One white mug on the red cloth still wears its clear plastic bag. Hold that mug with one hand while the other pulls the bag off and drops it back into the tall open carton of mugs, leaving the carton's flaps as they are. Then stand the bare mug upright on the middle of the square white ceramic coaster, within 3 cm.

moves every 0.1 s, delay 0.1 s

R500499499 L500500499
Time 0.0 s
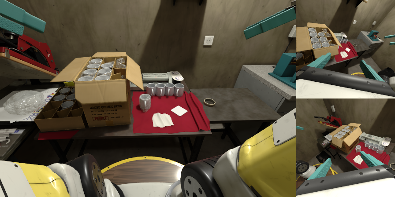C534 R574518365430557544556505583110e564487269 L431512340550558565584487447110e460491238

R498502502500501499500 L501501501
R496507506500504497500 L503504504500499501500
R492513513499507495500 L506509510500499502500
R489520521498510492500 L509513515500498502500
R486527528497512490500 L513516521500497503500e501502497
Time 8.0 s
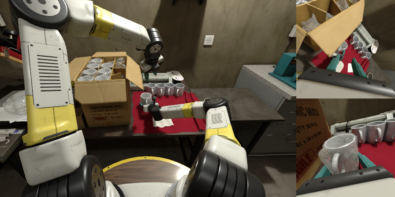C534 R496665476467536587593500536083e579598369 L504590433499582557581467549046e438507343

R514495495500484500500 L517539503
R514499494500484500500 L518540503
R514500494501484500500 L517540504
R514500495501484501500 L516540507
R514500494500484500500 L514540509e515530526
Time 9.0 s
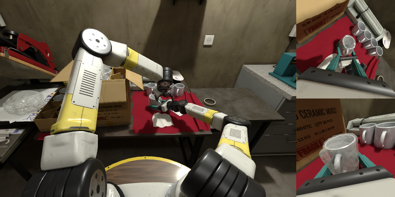C534 R509666471427536558563500578083e593613355 L519634445498582557581467549046e453534367

R500498498 L501514507
R499498498 L500506503
hold
L499499499
hold
hold
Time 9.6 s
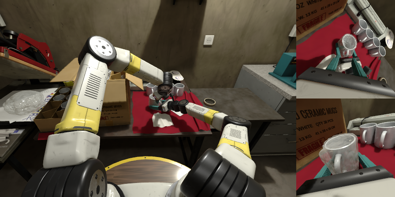C534 R509666471427536559563500578083e593613355 L520637447498582558581467549046e455537369

hold
R500502499 L499505503
R500505499 L499511508
R499507499 L499517512
R499506499 L499520514
L498518512
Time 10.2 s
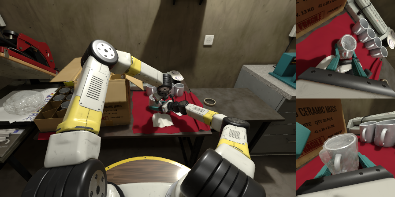C534 R509669471427536558563500578083e592616354 L520644452498582557581467549046e457544372

L498514510
R499499499500499500500 L499510508
L499509506
L499504503
hold
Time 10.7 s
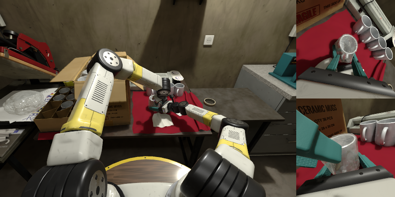C534 R509669471427536558562500578083e592616354 L519650456498582557581467549046e458549374

L499499499
R499500499500500500511 L499499499500500500460
L499499499500500500460
L499499499500500500460
hold
L499499499500500500460
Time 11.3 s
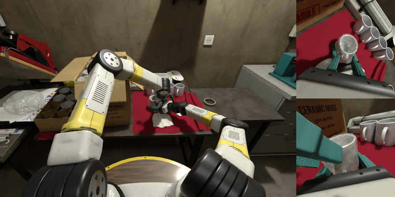C534 R509669471427536558562500578094e592616354 L519650456498582557581467549022e458549374

L499499499500500500490
L499499499500500500495
hold
hold
hold
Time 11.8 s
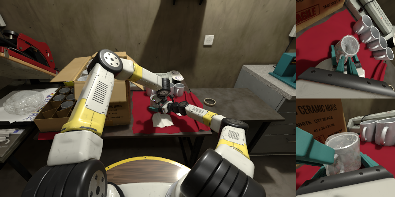C534 R509669471427536558562500578094e592617354 L519650456498582557581467549011e458549374

hold
hold
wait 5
R498499498
Re497505499
hold
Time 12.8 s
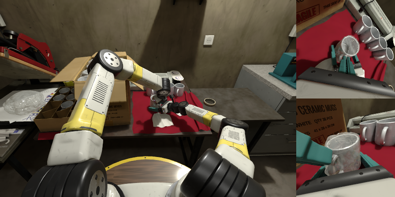C534 R509669471427536558562500578094e592617354 L519650456498582557581467549002e458549374

hold
L499494499
L499487500
L499481500
L498479500
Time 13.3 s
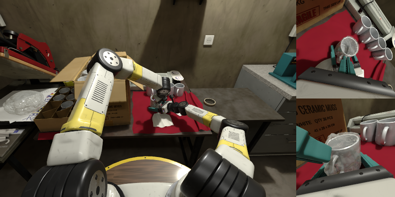C534 R509669471427536558562500578094e592617354 L519646457498582557581467549002e458547373

L498480500
L499484500
L499491500
hold
L499499499
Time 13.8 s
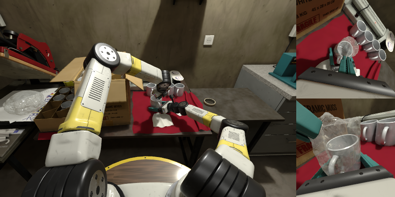C534 R509669471427536558562500578094e591617354 L519639457498582557581467549002e457543371

R499498499500500500460
R499498499500500500460
R500499499501500500460
hold
hold
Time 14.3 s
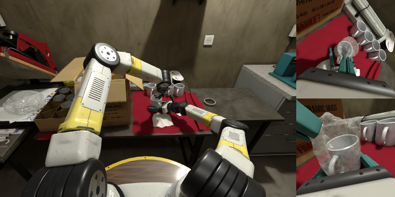C534 R509669471427535558562500578082e592618354 L519639457498582557581467549002e457543371

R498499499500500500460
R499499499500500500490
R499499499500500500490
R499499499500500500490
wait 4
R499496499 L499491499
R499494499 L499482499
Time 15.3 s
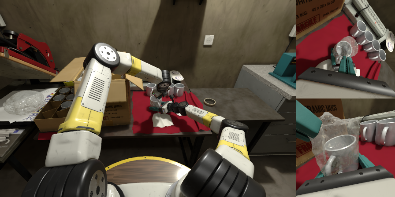C534 R509669471427536558562500578079e592618354 L519638457498582557581467549002e456542371

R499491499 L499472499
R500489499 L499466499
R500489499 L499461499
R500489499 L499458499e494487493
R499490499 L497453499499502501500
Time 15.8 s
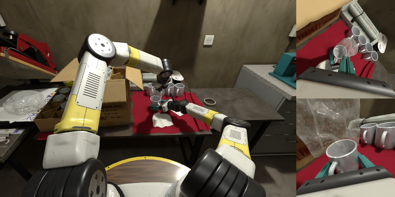C534 R509664471427535558562500578080e593614354 L519617457498582557581468549002e454533367

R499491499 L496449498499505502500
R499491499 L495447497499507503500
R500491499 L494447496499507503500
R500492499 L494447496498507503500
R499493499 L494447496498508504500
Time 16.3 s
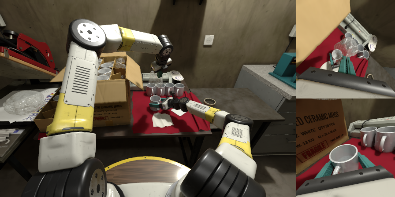C534 R509660471427535558562500578080e595610355 L517591456501583555588473540002e450523360

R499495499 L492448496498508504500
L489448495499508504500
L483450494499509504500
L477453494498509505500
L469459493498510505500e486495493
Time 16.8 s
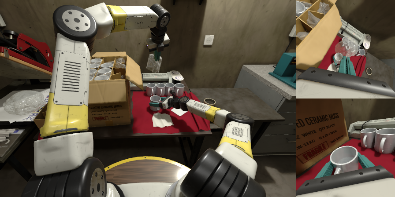C534 R509659471427535558562500578080e595610355 L508562453503586552596483524002e447515354

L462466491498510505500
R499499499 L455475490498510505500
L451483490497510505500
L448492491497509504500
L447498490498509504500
